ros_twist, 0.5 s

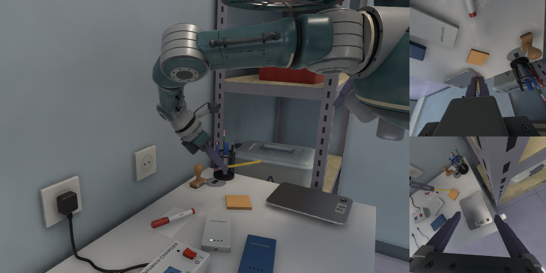R 326 -38 293, 18 38 -90, 37 -88 -30, 80. L 299 323 132, 22 -60 -77, 94 34 0, 6. Camera -449 452 434, 96 -10 -28, -10 -99 2

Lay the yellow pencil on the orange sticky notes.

right_twist: {linear: {x: 0.000, y: 0.000, z: 0.000}, angular: {x: 0.00, y: 0.00, z: 0.00}}
right_gripper: {position: 0.080}
left_twist: {linear: {x: -0.001, y: 0.000, z: -0.165}, angular: {x: 0.01, y: 0.01, z: 0.01}}
left_gripper: {position: 0.000}
